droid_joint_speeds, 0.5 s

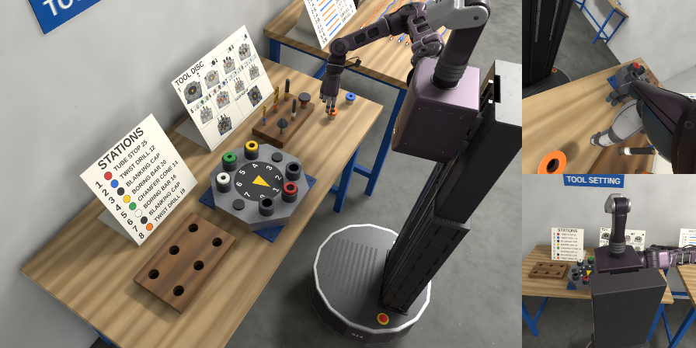R joints 50 80 -75 109 114 -57 -81, 340 -264 923, 0 0 -100, -7 100 0, 61, tips 13 2 105, 20 76 106, 6 76 105, -8 33 55, -18 33 50. Torso joints 737. Base. Camera 220 920 1997, 19 -58 -79, -95 -32 1

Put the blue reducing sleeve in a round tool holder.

[-0.18, 0.29, 0.02, -0.44, 0.43, -0.19, -0.77, 0.23, 0.000, 0.000, 0.000, 0.000, 0.000, 0.000, 0.000, 0.000, 0.000, 0.000, 0.000, 0.000, 0.000, 0.000, 0.000, 0.000, 0.000, 0.000, 0.000]
